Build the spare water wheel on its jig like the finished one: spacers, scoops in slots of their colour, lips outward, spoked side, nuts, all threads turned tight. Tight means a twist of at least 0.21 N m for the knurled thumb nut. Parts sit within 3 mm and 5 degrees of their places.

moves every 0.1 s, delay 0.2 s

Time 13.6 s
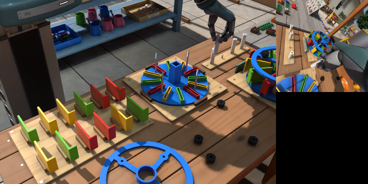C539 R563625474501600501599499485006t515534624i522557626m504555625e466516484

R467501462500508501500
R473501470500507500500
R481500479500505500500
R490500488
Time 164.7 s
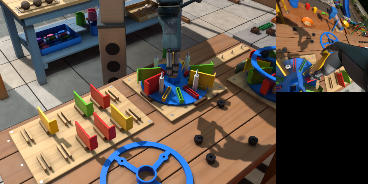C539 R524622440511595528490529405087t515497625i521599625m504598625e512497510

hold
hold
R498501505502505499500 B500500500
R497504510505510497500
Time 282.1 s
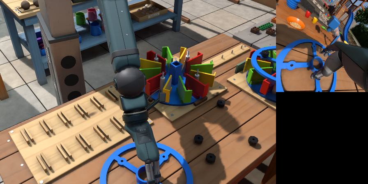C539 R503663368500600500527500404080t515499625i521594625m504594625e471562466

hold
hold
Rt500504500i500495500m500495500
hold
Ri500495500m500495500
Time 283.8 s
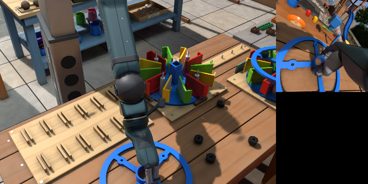C539 R503666369500600500528500404050t515511625i521576625m504577625e471565466

Rt501528495i499484497m500492498
Rm500492498
Rt502528495i499482497m500489498
hold
Ri500482496
hold
R500497500
R500483500
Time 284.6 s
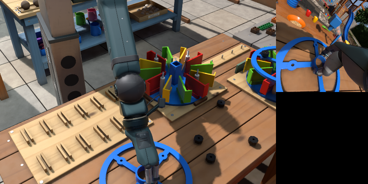C539 R503666369500600500528500404048t515513625i521576625m504576626e471565466

R500466500
R500451500
R500445501
R500443502
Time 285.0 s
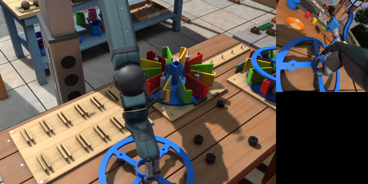C539 R503656369500600500527500404048t515513625i522575625m504576626e471558466

R499447507
R498462524500499500500
R497479539
R496492539
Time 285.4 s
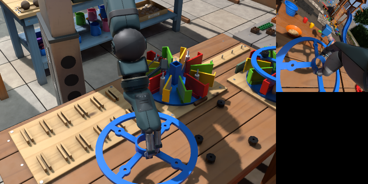C539 R503634371500600500528499404048t515513625i522575625m504576626e470539470

R497498529501499500500
R498501515
R500500505
hold
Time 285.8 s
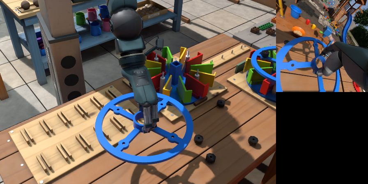C539 R501631385500600499529499404048t515513625i522575625m504576626e469523477

hold
hold
B501500500
B507500498
B519500495
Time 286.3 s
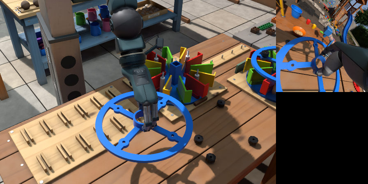C539 R501631386500600500529500404048t515513625i522575625m504576626e469522478

R501500501 B532500491
B544499487
B554499484
B561499484
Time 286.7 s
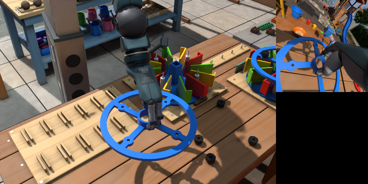C539 R506631388500600500528500404048t515513625i522575625m504576626e475522480

B563499484
B563499482
B560499483
B553499485
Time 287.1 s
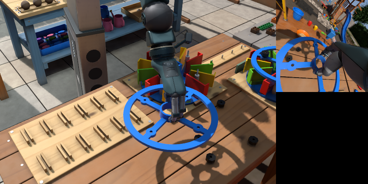C539 R521631395500600500523500403048t515513625i522575625m504576626e495522488

B543499488
B532500492
B519500496
hold
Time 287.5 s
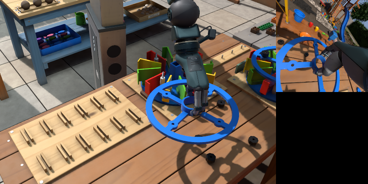C539 R535631400500600500518500402048t515513625i522575625m504576626e513522495

hold
hold
hold
hold
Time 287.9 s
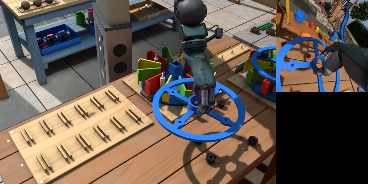C539 R538631401500600500518500402048t515513625i522575625m504576626e517522496

hold
R499499500
hold
hold
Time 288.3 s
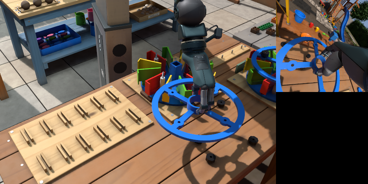C539 R538631401500600500518500402048t515513625i522575625m504576626e517522496

R499499516
R499499533500499500500
R499499547500498501500
R498499552500498501500
